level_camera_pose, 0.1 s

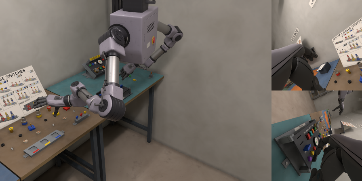R -86 876 1744, -53 83 20, -49 -11 -86, 22, tips 16 20 109, 23 72 110, 5 44 75, -11 40 66, -27 38 59. L -482 754 1115, -64 77 1, 77 64 -1, 96, tips 15 12 123, 26 -105 124, 5 -106 125, -16 -106 122, -40 -102 103. Base. Camera 981, 1 49 87, 100 -1 0
R478719686447583520451489414022t500500500i500500500m500500500r500500500l500500500 L379688529436577501577564499096t500500500i500500500m500500500r500500500l500500500 B500500500

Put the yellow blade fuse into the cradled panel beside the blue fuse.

R481719692457589512456492410023
